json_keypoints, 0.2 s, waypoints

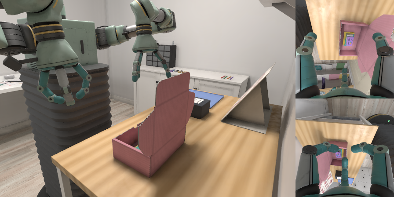R 464 -236 241, 13 9 -99, -87 48 -7, 35, tips 0 -25 133, 22 13 133, -22 13 133. L 467 78 256, 15 -7 -99, 80 60 8, 142, tips 0 82 147, 71 -41 147, -71 -41 146. Base. Camera 862 -453 396, -56 76 -33, 80 60 1
{"right": {"points": [447.9, -246.8, 359.5, 487.4, -249.1, 243.0, 439.8, -222.9, 239.1], "thumb": [0.0, -25.3, 132.8], "index": [21.8, 12.8, 132.6], "middle": [-21.8, 12.8, 132.6]}, "left": {"points": [449.7, 86.6, 374.1, 532.2, 126.3, 261.9, 402.6, 29.8, 249.5], "thumb": [0.0, 82.0, 146.6], "index": [71.4, -40.9, 146.6], "middle": [-70.7, -41.0, 146.4]}, "base": [0.0, 0.0, 0.000]}

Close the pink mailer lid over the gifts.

{"right": {"points": [464.8, -220.7, 381.1, 510.4, -222.6, 266.9, 468.6, -188.4, 262.5], "thumb": [0.0, -25.8, 132.7], "index": [22.5, 12.6, 132.7], "middle": [-22.2, 13.2, 132.2]}, "left": {"points": [466.2, 110.1, 391.2, 545.1, 149.1, 280.8, 439.2, 45.0, 268.8], "thumb": [0.0, 70.0, 146.6], "index": [60.4, -34.9, 146.6], "middle": [-59.7, -35.0, 146.4]}, "base": [-0.1, 0.1, 0.000]}
